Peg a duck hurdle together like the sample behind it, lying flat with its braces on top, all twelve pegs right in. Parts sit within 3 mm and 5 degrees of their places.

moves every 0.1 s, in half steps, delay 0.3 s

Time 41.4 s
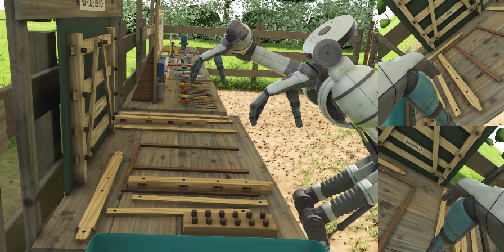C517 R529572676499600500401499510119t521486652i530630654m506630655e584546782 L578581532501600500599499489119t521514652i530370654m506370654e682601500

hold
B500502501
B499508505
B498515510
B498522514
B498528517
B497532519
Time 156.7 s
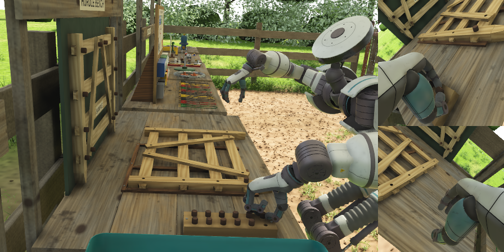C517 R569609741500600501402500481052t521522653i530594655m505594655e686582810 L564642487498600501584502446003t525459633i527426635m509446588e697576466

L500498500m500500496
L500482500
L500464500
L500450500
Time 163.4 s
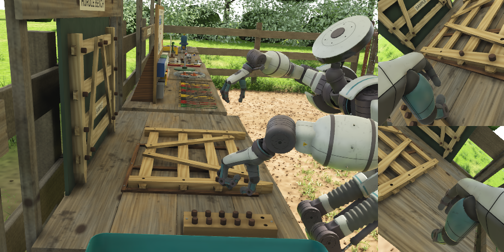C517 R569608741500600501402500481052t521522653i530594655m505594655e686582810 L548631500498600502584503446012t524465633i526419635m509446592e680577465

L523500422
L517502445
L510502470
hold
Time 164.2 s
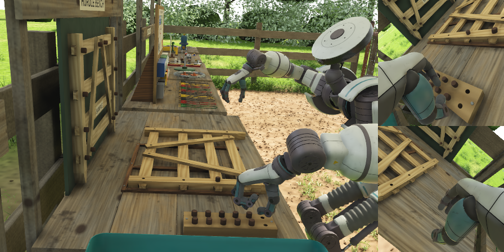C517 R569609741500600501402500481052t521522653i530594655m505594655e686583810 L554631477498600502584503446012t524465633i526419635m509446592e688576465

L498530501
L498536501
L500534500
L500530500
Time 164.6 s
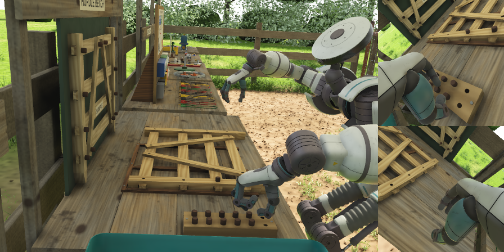C517 R569608741500600501402500481052t521522653i530594655m505594655e686583810 L554635477498600501584502446012t524465633i526419635m509446592e687576465

L502526499
L500516500
hold
hold
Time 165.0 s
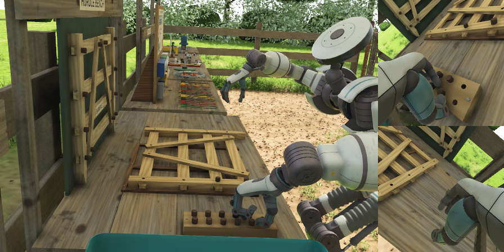C517 R569608741500600501402500481052t521522653i530594655m505594655e686583810 L554641477498600501584502446012t524465633i526419635m509446592e687576465

Lt500499500i500502500
Lt500495500i500505500
hold
Li500505500
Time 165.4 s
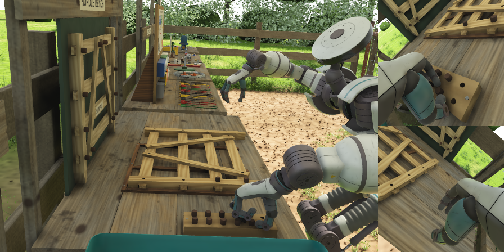C517 R569609741500600501402500481052t521522653i530594655m505594655e686583810 L554642477498600501584502446011t524464633i526420635m509446592e687576465

Li500505500
Lt500498500i500505500
Lt500501499i500501499
Lt501499498i501501498m500500496
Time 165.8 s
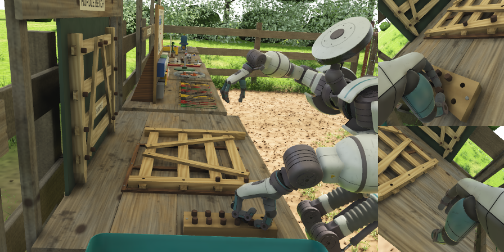C517 R569609741500600501402500481052t521522653i530594655m505594655e686583810 L554642477498600501584502446004t524460633i527425636m509446592e687576465

hold
Lt501496499i501504499m500500496
Lm500500496
Lm500500496
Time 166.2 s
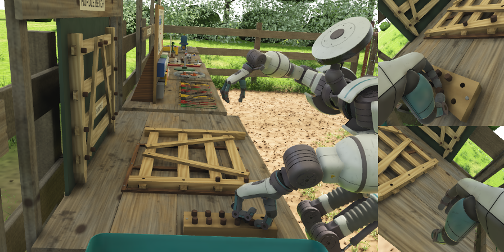C517 R569609741500600501402500481052t521522653i530594655m505594655e686583810 L554642477498600501584502446004t524461632i527426634m509446589e687576465

Li500503499m500500496
L500496500m500500496
L500480500
L500460500m500499497
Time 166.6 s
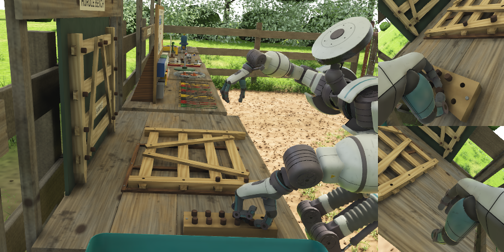C517 R569609741500600501402500481052t521522653i530594655m505594655e686583810 L554642477498600501584502446003t524460633i527427635m509446585e687576465

L500444500
L499438504
L485438521
L469444543
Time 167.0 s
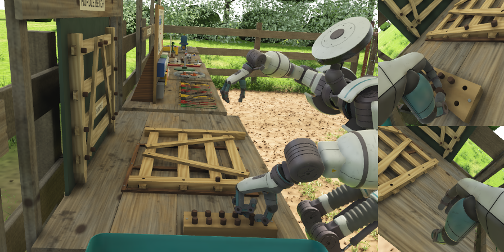C517 R569608741500600501402500481052t521522653i530594655m505594655e686583810 L554634477498600501584503446004t524460633i527427635m509445581e687576465

L448466565
L436488581
L432500589
L432500589
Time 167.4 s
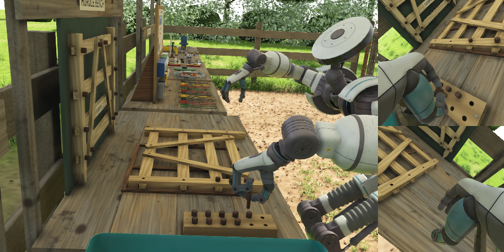C517 R569608741500600501402500481052t521522653i530594655m505594655e686583810 L548623485498600501584503446004t524460633i527427635m509445581e682577465

L434500588
L434500588e421510509
L433500591e419508514
L432498589
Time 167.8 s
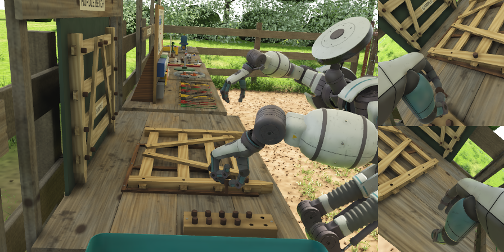C517 R569608741500600501402500481052t521522653i530594655m505594655e686583810 L534623504499600501584502446004t524460633i527427635m509445581e665581466

L434502588
L434502588
L434502588
L438502585
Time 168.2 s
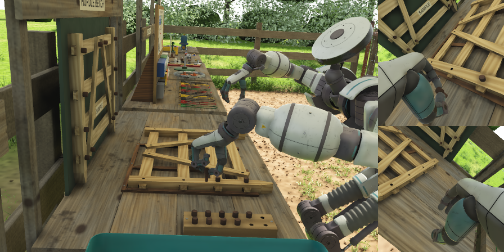C517 R569609741500600501402500481052t521522653i530594655m505594655e686583810 L520623523499600501584502446004t524460633i527427635m509445581e647583469

L450512565
L468522541e463504517
L487518519
hold
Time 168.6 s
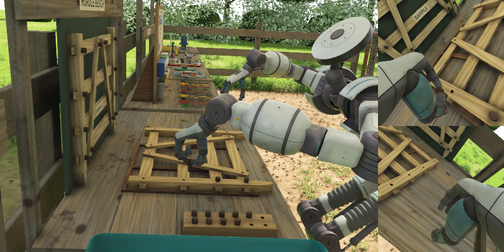C517 R569609741500600501402500481052t521522653i530594655m505594655e686583810 L507624540499600501584502446004t524460633i527427635m509445581e630586476

hold
L500500500
L500504500
L499514498
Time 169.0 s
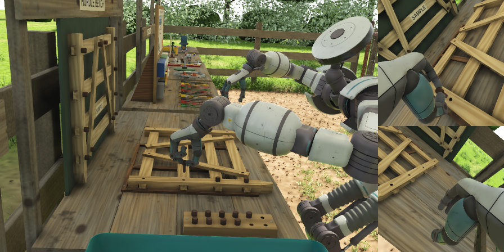C517 R569608741500600501402500481052t521522653i530594655m505594655e686582810 L505627543498600501584502446004t524460633i527427635m509445581e628586477

L499526498
L499530498
L500528500
L500520500
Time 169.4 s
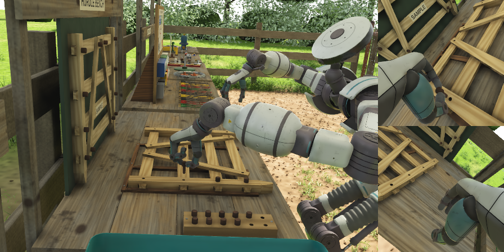C517 R569609741500600501402500481052t521522653i530594655m505594655e686583810 L505629542498600501584502446004t524460633i527427635m509445581e628587477

L501518502
L500520500
L500526500
L500528500
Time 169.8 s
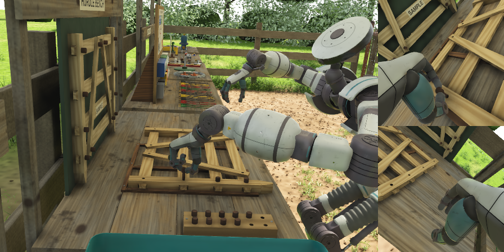C517 R569608741500600501402500481052t521522653i530594655m505594655e686583810 L505634542498600501584502446004t524460633i527427635m509445581e629589477

L500526500
L500516500
hold
hold
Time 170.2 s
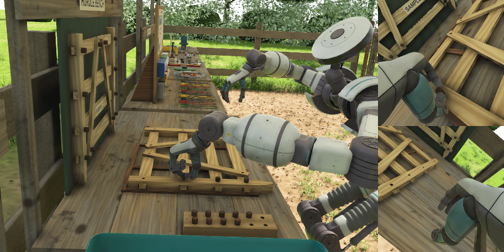C517 R569609741500600501402500481052t521522653i530594655m505594655e686583810 L505639543498600501584502446004t524460633i527427635m509445581e629590477

Lt500498499i500502499
Lt500499500i500501500
Lt500501500i500499500
hold
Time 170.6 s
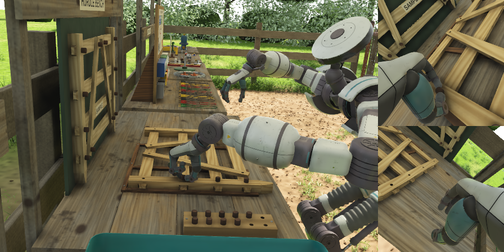C517 R569609741500600501402500481052t521522653i530594655m505594655e686583810 L505641543498600501584502446004t524460633i527427635m509445581e629591477

Lt500501500i500499500
Lt500501500i500499500
Lt500503500i499497500
Lt500505500i499494500m500501504
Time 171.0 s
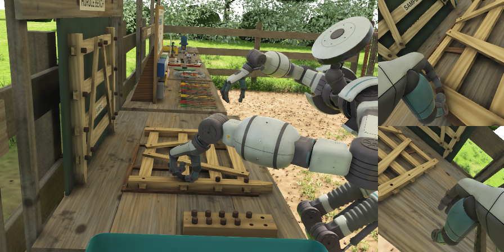C517 R569609741500600501402500481052t521522653i530594655m505594655e686583810 L505641543498600501584502446006t524461633i527426636m509445581e629591477

Lt500504500m500501507
Lt500501500m500500507
Lt500499500m500500507
Lm500500505
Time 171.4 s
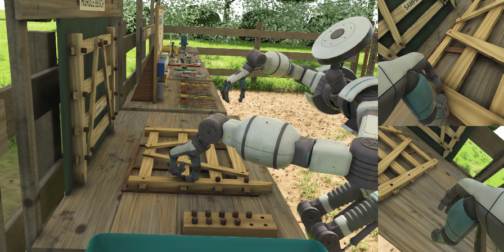C517 R569609741500600501402500481052t521522653i530594655m505594655e686583810 L505641542498600501584502446012t524466633i526421636m509446584e629591477

Lm500500504
hold
hold
L502472499
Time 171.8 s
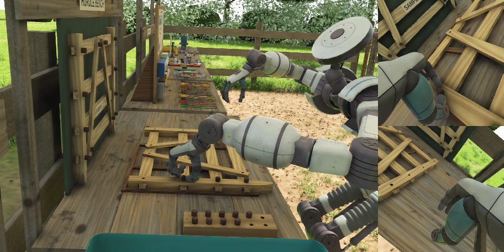C517 R569609741500600501402500481052t521522653i530594655m505594655e686583810 L505641542498600501584502446012t524465633i526419636m509446592e629591477

L507446494e507476494
L526444469
L550462443
L565482424
L572498418
